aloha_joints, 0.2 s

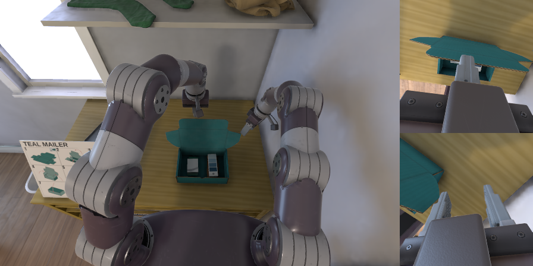R joints 9 64 -1 72 20 48 -67, 573 -210 173, 0 25 -97, 71 -68 -18, 56. L joints -19 27 21 76 -5 47 23, 534 37 327, 18 0 -98, 2 -100 0, 0. Torso joints 834. Base. Head 2 54. Camera 17 2 891, 59 2 -81, 4 -100 0
[-0.337, 0.470, 0.367, 1.322, -0.083, 0.816, 0.407, 0.00, 0.150, 1.121, -0.022, 1.258, 0.342, 0.846, -1.175, 0.59, 0.834, 0.000, 0.000, 0.000, 0.039, 0.935]

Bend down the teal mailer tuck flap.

[-0.337, 0.469, 0.367, 1.323, -0.083, 0.814, 0.408, 0.00, 0.149, 1.122, -0.023, 1.255, 0.341, 0.848, -1.172, 0.59, 0.834, 0.000, 0.000, 0.000, 0.040, 0.935]
